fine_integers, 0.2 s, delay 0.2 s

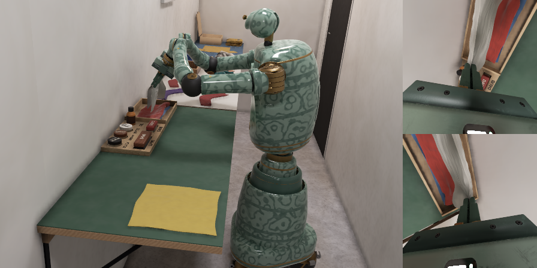R 620 -120 193, 52 1 -85, 85 1 52, 2. L 618 45 189, 51 0 -86, -86 0 -51, 2. Base. Camera 224 1851 674, 8 -93 -36, -99 -11 6
61960,-12015,19303,19070,19227,5403,204,61791,4540,18947,-19190,19240,-5199,220,0,0,0

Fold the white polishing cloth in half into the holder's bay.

67275,-12805,18141,18568,18723,6024,63,67170,3668,17800,-18697,18710,-5960,202,-2,-5,-4
